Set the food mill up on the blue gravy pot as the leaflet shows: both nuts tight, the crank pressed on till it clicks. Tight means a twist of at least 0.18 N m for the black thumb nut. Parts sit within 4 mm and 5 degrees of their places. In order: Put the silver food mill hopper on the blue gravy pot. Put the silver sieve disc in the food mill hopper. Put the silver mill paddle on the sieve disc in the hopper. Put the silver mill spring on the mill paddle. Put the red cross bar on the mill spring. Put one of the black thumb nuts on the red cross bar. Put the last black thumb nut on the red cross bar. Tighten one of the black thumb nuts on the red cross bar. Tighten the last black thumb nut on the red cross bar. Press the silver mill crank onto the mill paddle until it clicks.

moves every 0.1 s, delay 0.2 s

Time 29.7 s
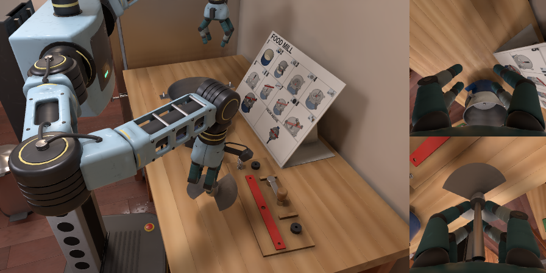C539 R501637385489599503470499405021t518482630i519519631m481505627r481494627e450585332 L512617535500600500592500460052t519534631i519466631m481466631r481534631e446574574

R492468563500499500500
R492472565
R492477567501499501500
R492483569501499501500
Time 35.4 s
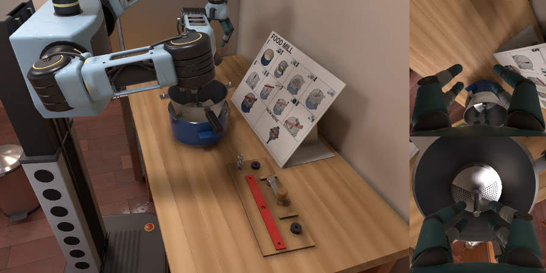C539 R492629475496600500469499405037t518473631i519527631m481526631r481474631e493571397 L511617535500600500592500460052t519534631i519466631m481466631r481534631e446574574

R534496457499551499500i500501500
R533503457499553499500
R532505460499553499500
R532507460499554499500
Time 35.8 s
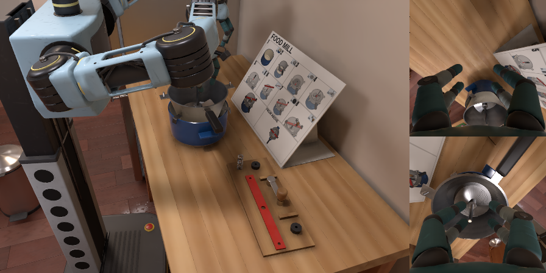C539 R502623463497600502427499431037t518473631i519527631m481527631r481473631e491567385 L512617535500600500592500460052t519534631i519466631m481466631r481534631e446574574

R533508459499554499500t500499500m500501500
R533508459499554499500
R532509460499553500500
R530509463498552500500
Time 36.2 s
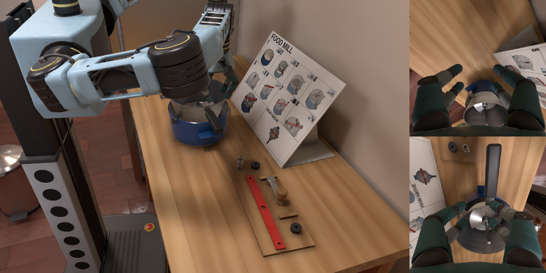C539 R513626450499600502401500484038t518473631i519527631m481527631r481473631e489568375 L511617535500600500592500460052t519534631i519466631m481466631r481534631e446574574

R529511464498552500500i500501500r500499500
R530521463498549500500
R530533463499545500500
R524547470499531500500e501518493
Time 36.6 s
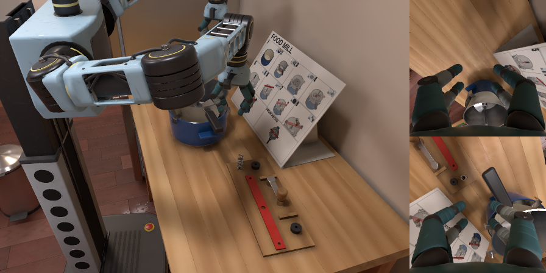C539 R523629438500600501409499542039t518472631i519528631m481527631r481473631e487569370 L512617535500600500592500460052t519534631i519466631m481466631r481534631e446574574

R515554480499517499500e503519498
R506550490
R501541497
R499525499500500499500
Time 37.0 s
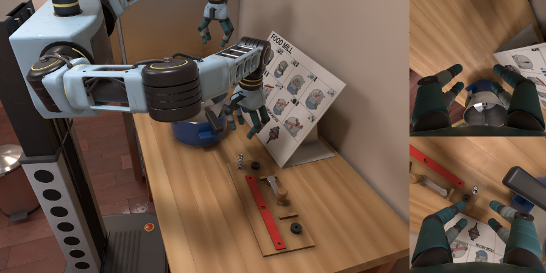C539 R531643430499600500428500570040t518472631i519528631m481527631r481472631e488575368 L512617535500600500592500460052t519534631i519466631m481466631r481534631e446574574

R498513500
hold
hold
hold
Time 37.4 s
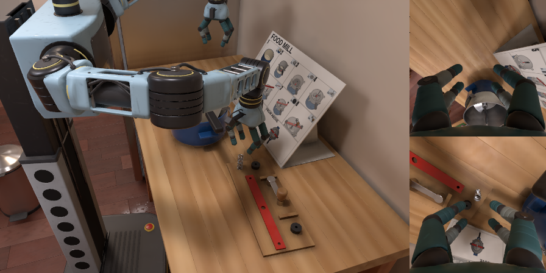C539 R531652429500600500429500570040t518472631i519528631m481527631r481472631e488578368 L511617535500600500592500460052t519534631i519466631m481466631r481534631e446574574

hold
R499510499501500500500t500504500i500495500m500496500r500505500
R499521499
R499529499t500504500i500495500m500496500r500505500
R499528499t500501500
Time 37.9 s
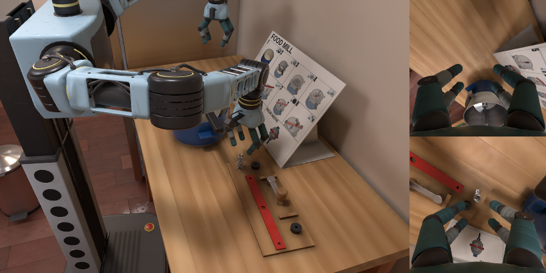C539 R531654429500600500429500570036t518474631i519526631m481526631r481474631e488579368 L511617535500600500592500460052t519534631i519466631m481466631r481534631e446574574

R499519499t500504499i500492498m500493498r500508498
R498510499t500501500i500497499m500498500r500503499
Rt500505499i500492498m500492498r500509498
Rt500500501i500499500m500500501r500501500
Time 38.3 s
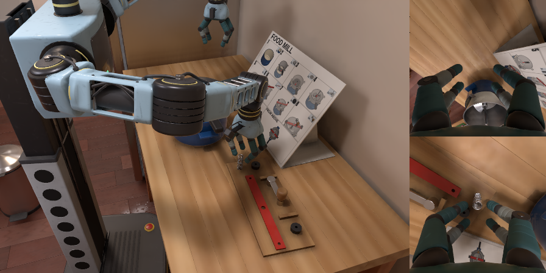C539 R531662429500600500429500570026t518478630i519520630m481521630r481480630e489582369 L512617535500600500592500460052t519534631i519466631m481466631r481534631e446574574

Rt500504500i500494499m500494499r500506499
Rt500503501i500498501m500498501r500502501
hold
Rt500504500i500498501m500498501r500501501
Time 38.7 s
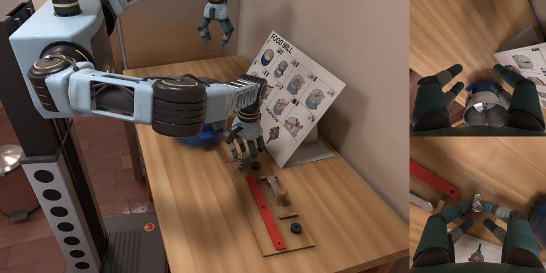C539 R531662429500600500429500570019t518481630i519516629m481517630r481485630e489582369 L511617535500600500592500460052t519534631i519466631m481466631r481534631e446574574

Rt500505500i500497501m500497501r500503501
Rm500497501
Rt500499500i500501500m500496500r500504500
Rt500502499i500496498m500498499r500502499
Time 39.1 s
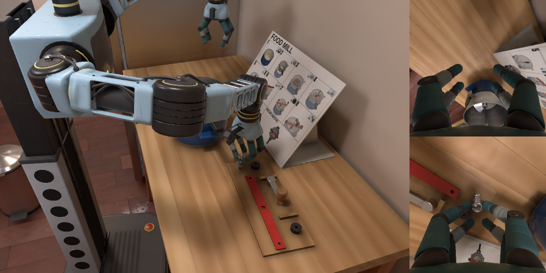C539 R531662429500600500429500570014t518485631i519515631m481514631r481487631e489582369 L512617535500600500592500460052t519534631i519466631m481466631r481534631e446574574

Rt500506498i500490496m500492497r500507497
R499501500t500511496i500484494m500487494r500512494
Rt500511496i500484493m500487494r500513494
Ri500484493
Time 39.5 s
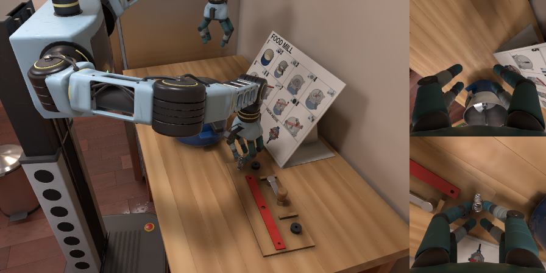C539 R531662429500600500429500570012t518486631i519514631m481509630r481492629e489582369 L512617535500600500592500460052t519534631i519466631m481466631r481534631e446574574

Rt500511496
Rt500509497i500486495m500494497r500507497
Rt500505498i500491497m500498499r500502499
Rt501504499i500493498m500500501r500501500
Rm500499500
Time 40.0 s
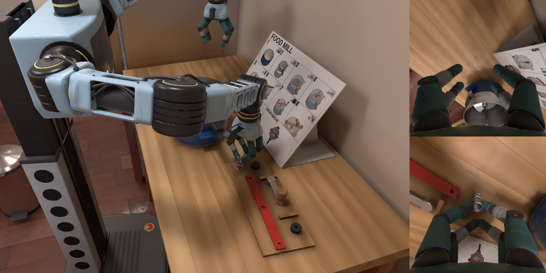C539 R531662429500600500429500570011t518486631i519513631m481507629r481494629e489583369 L511617535500600500592500460052t519534631i519466631m481466631r481534631e446574574

Rr500501500
hold
R499500499
hold
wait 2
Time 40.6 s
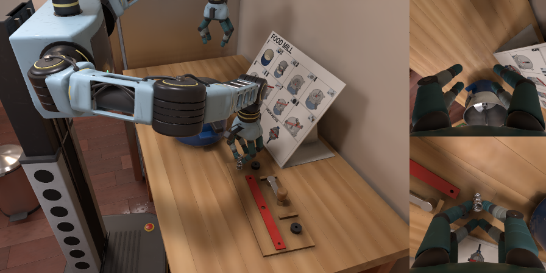C539 R531662429500600500429500570011t519486631i519513631m481508629r481493629e489583369 L511617535500600500592500460052t519534631i519466631m481466631r481534631e446574574

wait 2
R499478499
R498456501
R495433507
R488423515t499506498i501490497m500497499r500503499e496466503
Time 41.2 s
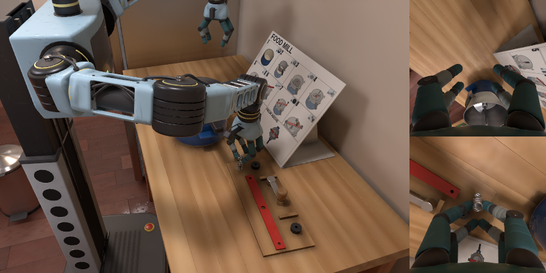C539 R531660429500600500429500570011t519486631i519514631m481508629r481493629e488580368 L512617535500600500592500460052t519534631i519466631m481466631r481534631e446574574

R479423529t499507498i501489496m500495498r500505498
R471430542t500508497i501487495m500494497r500506497
R463441555t500509496i501486494m500493496r500507496
R458451563t500510496i501484493m500491496r500509496
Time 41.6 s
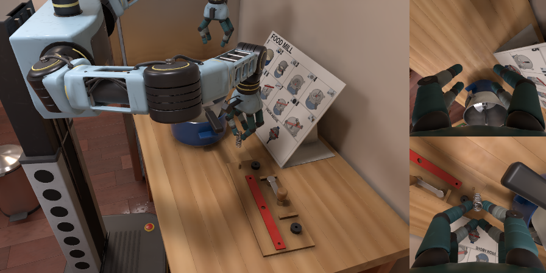C539 R527637435501600501429500570011t518486631i519513631m481507629r481494629e487570370 L511617535500600500592500460052t519534631i519466631m481466631r481534631e446574574

R454460568t500510496i501483493m500491496r500509496
R452467570i501483492
R453473569i501483492
R456480563i501483492
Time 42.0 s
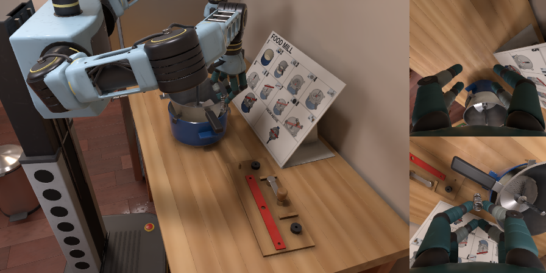C539 R515621455501600500429501570010t518487630i519513631m481506629r481495629e489562384 L512617535500600500592500460052t519534631i519466631m481466631r481534631e446574574

R464488551i501484492
R472496537i501484492
R483500522501500501500i501484492
R491501510t500508497i501486494m500493497r500506497
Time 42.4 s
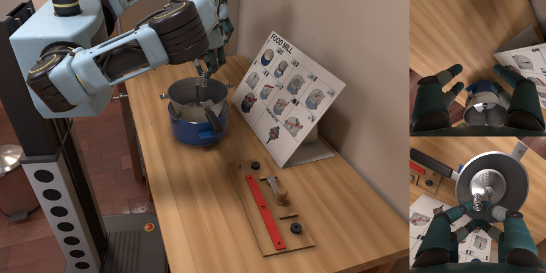C539 R502615474501600500429501570009t518487630i519513631m481507629r481495629e489559400 L511617536500600500592500460052t519534631i519466631m481466631r481534631e446574574

Rt500505498i501491497m500498499r500502499
Rt500504499i501493498m500500499r500500499
Ri501493498
Ri501492497m500499500r500501500
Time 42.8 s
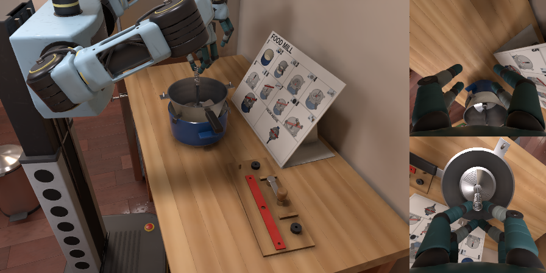C539 R499615478500600500429500570010t518486631i519513631m481507629r481494629e489559402 L512617535500600500592500460052t519534631i519466631m481466631r481534631e446574574

R499503499i501492497
R501508499i501492497
R502514499i501492497
R501520499i502492497
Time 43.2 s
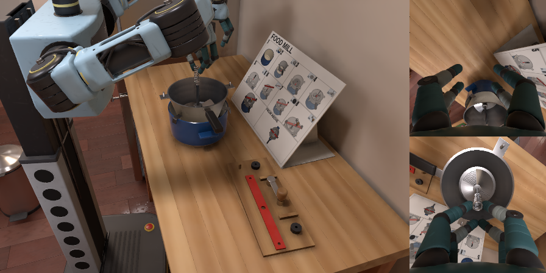C539 R499616479500600500429500570011t518486631i519513631m481508629r481493629e489559402 L511617535500600500592500460052t519534631i519466631m481466631r481534631e446574574

R500525499i502492497
R499530499i502492497
R499534498i502492497
R499535498i502492497
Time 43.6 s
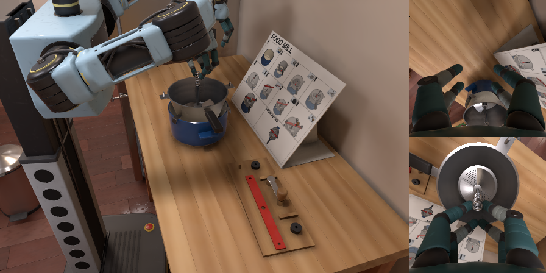C539 R500622479500600500429500570011t518486631i519513631m481508629r481493629e490562403 L512617535500600500592500460052t519534631i519466631m481466631r481534631e446574574

R499533498t500506498i502490496m500497498r500503498
R499526499t500507498i502489496m500495498r500505498
R499518499t500503499i501494498m500498499r500502499
R499509499t500499500i500501500m500501500r500499500
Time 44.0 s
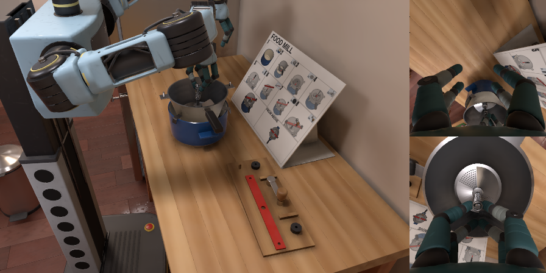C539 R500633478500600500429500570011t518486631i519513631m481507629r481494629e492567403 L512617535500600500592500460052t519534631i519466631m481466631r481534631e446574574

Rt500497500i500502500m500503501r500497501
Rt500496500i500504500m500505501r500495501
Rt500490500i500510500m500513501r500486501
Rt500490500i500511500m500515501r500484501
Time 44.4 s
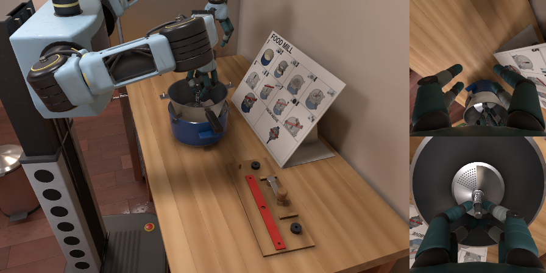C539 R500637479500600500429500570014t518484631i519515631m481509629r481492629e492568403 L511617535500600500592500460052t519534631i519466631m481466631r481534631e446574574

Rt500493500r500486501
Rm500508501
hold
hold
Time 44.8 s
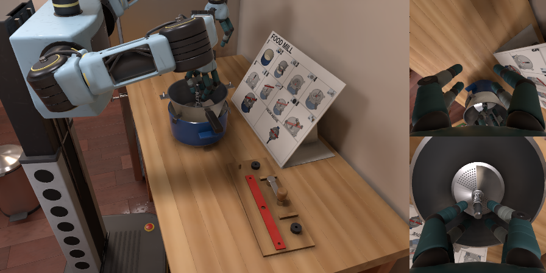C539 R500637479500600500429500570034t518474631i519525631m481523631r481477631e492568403 L512617535500600500592500460052t519534631i519466631m481466631r481534631e446574574

hold
Rr500499500
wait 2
R499480498e497489499
R500460495500499500500
R505444483500496500500
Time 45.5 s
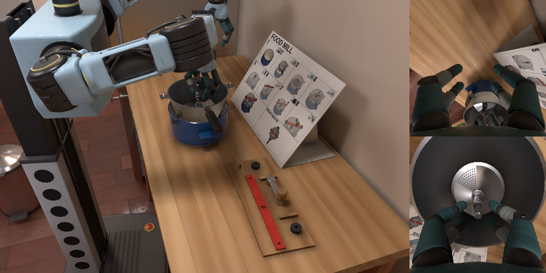C539 R500636479500600500429500570036t518474631i519526631m481526631r481474631e492567403 L512617535500600500592500460052t519534631i519466631m481466631r481534631e446574574

R511444467500492500500i500499500
R520461448500486500500
R526483433499482500500
R530502425499479500500
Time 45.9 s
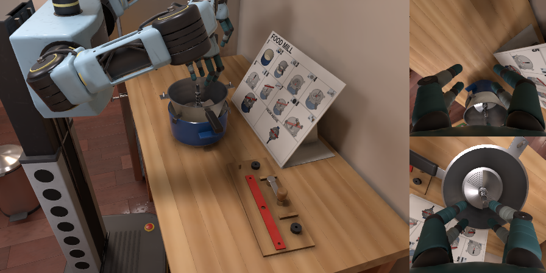C539 R503620471500600501424500565035t518474631i519526631m481526631r481474631e490560394 L511617536500600500592500460052t519534631i519466631m481466631r481534631e446574574

R531513422499478500500t500501500m500499500r500501500
R530517421499478500500
R530520421499478500500
R530522421499478500500
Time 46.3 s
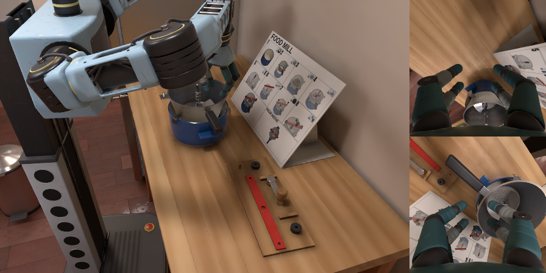C539 R513621447500600501411499545034t518475631i519525631m481525631r481475631e487565374 L512617535500600500592500460052t519534631i519466631m481466631r481534631e446574574

R530525422499478500500i500499500
R530528423499479499500e479517460
R529532424499479499500
R528535426499480499500
